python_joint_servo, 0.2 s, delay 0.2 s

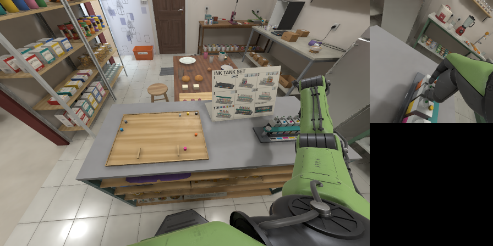R joints 44 55 51 -89 64, 445 -731 124, -1 -7 -100, -20 -98 7, 8, tips 15 30 124, 16 62 125, 7 44 68, -10 42 60. Torso joints 691. Base. Camera 127 -17 584, 65 -14 -75, -21 -98 0
arm.servo_j([0.769, 0.957, 0.890, -1.554, 1.114])
arm.gripper.move(0.008)
arm.move_thumb(0.015, 0.030, 0.124)
arm.move_index(0.016, 0.062, 0.125)
arm.move_middle(0.007, 0.044, 0.068)
arm.move_ring(-0.010, 0.042, 0.060)
torso.move(0.691)
base.move(0.000, 0.000, 0.000)

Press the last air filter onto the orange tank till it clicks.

arm.servo_j([0.808, 0.971, 0.928, -1.613, 1.070])
arm.gripper.move(0.016)
arm.move_thumb(0.015, 0.023, 0.125)
arm.move_index(0.015, 0.071, 0.126)
arm.move_middle(0.006, 0.043, 0.072)
arm.move_ring(-0.010, 0.041, 0.065)
base.move(0.000, 0.000, -0.001)
